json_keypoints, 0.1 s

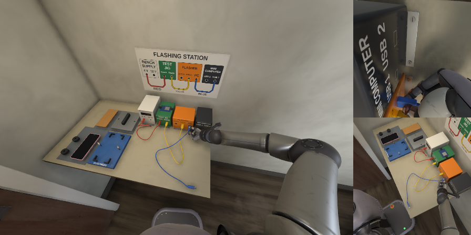R 565 -55 45, 77 64 -5, -15 11 -98, 0, tips 7 34 102, 13 48 106, 5 38 53, -8 36 47. Base. Camera 127 3 623, 67 4 -74, 5 -100 0
{"arm": {"points": [472.9, -131.8, 51.4, 566.4, -55.9, 55.2, 563.3, -53.8, 35.5], "thumb": [7.0, 33.8, 102.0], "index": [13.4, 48.2, 106.1], "middle": [5.4, 37.5, 52.6], "ring": [-8.2, 36.0, 46.9]}, "base": [0.0, 0.0, 0.000]}

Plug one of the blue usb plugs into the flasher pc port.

{"arm": {"points": [469.9, -129.6, 49.0, 563.0, -53.5, 53.8, 561.2, -52.6, 33.9], "thumb": [16.4, 59.9, 88.1], "index": [20.4, 15.0, 86.5], "middle": [5.4, 37.5, 52.9]}, "base": [0.1, 0.0, 0.000]}
